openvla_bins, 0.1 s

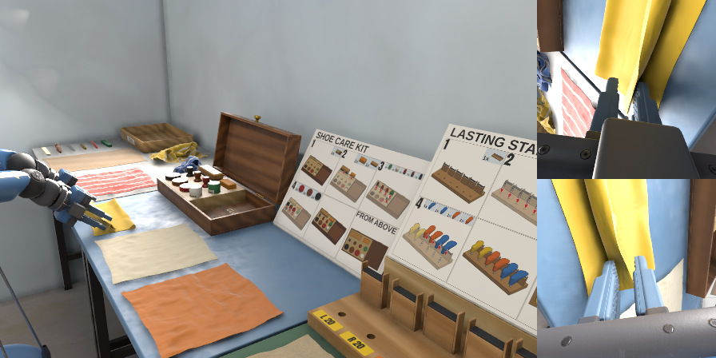R -463 119 1311, 64 48 60, 54 -84 10, 20. L -565 70 1467, 65 48 59, -54 84 -10, 20. Base. Camera 548, 0 -95 -31

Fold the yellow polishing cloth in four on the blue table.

125 129 126 128 128 128 53 125 128 126 128 128 128 53 128 128 128
